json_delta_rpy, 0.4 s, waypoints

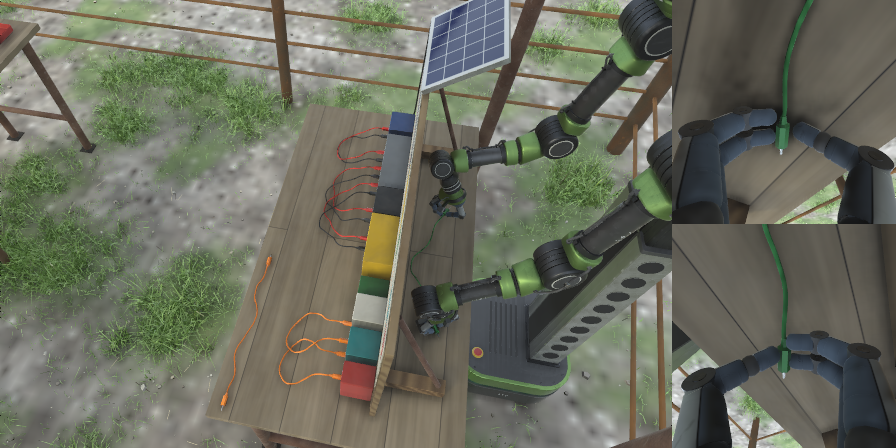R 429 -97 880, 4 -1 -100, 92 -39 4, 6, tips 0 -12 127, 12 10 130, -12 11 130. L 424 310 840, 2 2 -100, -89 -46 -3, 16, tips 0 18 128, 12 -16 131, -12 -15 131. Base. Camera 619 921 2248, 11 -55 -83, -98 -20 0

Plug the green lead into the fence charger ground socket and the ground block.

{"right": {"position": {"x": 0.4, "y": 0.3, "z": 0.0}, "grip": 0.00, "thumb": {"thumb_x": 0.0, "thumb_y": 8.2, "thumb_z": -4.3}, "index": {"index_x": 0.0, "index_y": -8.0, "index_z": -4.2}, "middle": {"middle_x": 0.0, "middle_y": -8.6, "middle_z": -4.5}}, "left": {"position": {"x": 1.1, "y": 0.7, "z": -3.5}, "rotation": {"roll": 0.2, "pitch": -0.4, "yaw": 0.0}, "grip": 0.04, "thumb": {"thumb_x": 0.0, "thumb_y": -5.0, "thumb_z": 2.1}, "index": {"index_x": 0.0, "index_y": 7.7, "index_z": 0.1}, "middle": {"middle_x": 0.0, "middle_y": 7.6, "middle_z": 0.1}}, "base": {"forward": 0.1, "left": 0.0, "turn_left": 0.0}}
